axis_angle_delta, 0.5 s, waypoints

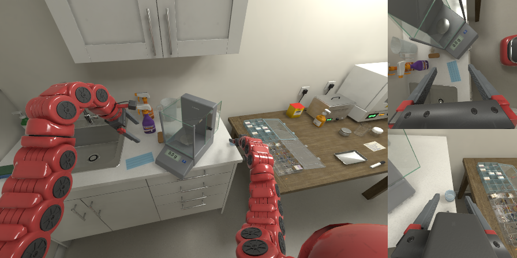R 777 -402 79, 76 -13 -64, -17 -99 0, 64. L 697 120 314, 30 -32 -90, -95 -4 -30, 80. Camera 168 -17 754, 74 -15 -66, -20 -98 0

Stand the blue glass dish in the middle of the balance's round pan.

right position: 4.0 -0.3 -6.0
left position: 0.0 0.0 -0.1
